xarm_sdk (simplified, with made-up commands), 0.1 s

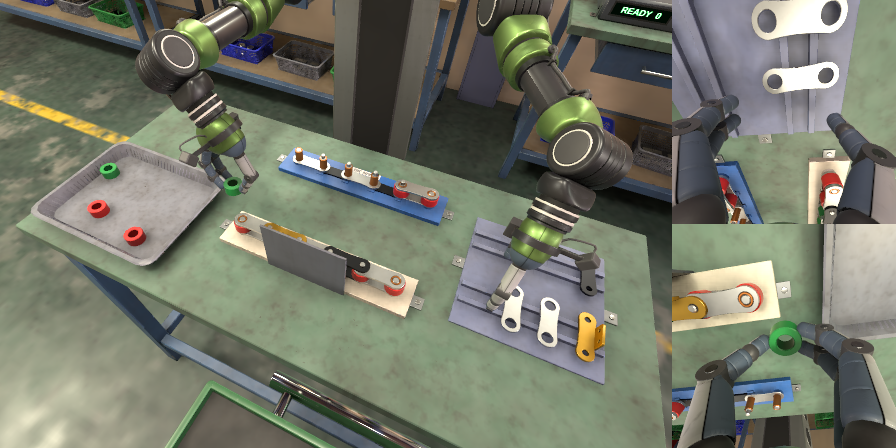R 421 -235 929, 0 -1 -100, -30 -95 1, 27, tips 0 -23 145, 12 22 146, -12 22 146. L 523 285 901, -2 1 -100, 90 -43 -2, 97, tips 0 58 145, 12 -57 147, -12 -57 147. Base. Camera 884 43 1439, -62 -9 -78, -18 98 2
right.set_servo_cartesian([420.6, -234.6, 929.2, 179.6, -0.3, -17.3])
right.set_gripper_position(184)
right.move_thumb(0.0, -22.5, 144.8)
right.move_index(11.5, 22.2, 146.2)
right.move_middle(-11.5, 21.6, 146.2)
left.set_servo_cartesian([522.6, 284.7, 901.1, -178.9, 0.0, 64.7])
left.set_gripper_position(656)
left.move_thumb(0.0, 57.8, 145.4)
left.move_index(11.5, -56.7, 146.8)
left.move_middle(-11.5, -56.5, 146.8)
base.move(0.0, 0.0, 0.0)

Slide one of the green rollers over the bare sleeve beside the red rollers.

right.set_servo_cartesian([392.0, -171.9, 934.6, 180.1, 0.1, -9.8])
right.set_gripper_position(86)
right.move_thumb(0.0, -14.3, 142.6)
right.move_index(11.5, 15.1, 144.4)
right.move_middle(-11.5, 14.9, 144.3)
left.set_servo_cartesian([550.0, 305.7, 897.8, -179.0, -0.5, 75.4])
left.set_gripper_position(659)
left.move_thumb(0.0, 57.2, 145.3)
left.move_index(11.5, -56.4, 146.7)
left.move_middle(-11.5, -56.7, 146.7)
base.move(-0.1, -0.1, 0.0)
